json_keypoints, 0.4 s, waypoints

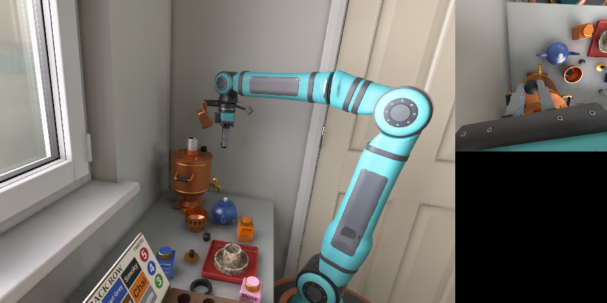R 517 -17 276, 0 -1 -100, -67 75 -1, 25. Camera -66 806 558, 54 -79 -30, -81 -58 8
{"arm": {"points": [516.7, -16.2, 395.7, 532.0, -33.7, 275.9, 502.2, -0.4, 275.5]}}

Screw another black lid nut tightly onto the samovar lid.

{"arm": {"points": [551.6, 85.7, 405.7, 561.7, 83.6, 285.8, 542.3, 88.1, 285.7]}}
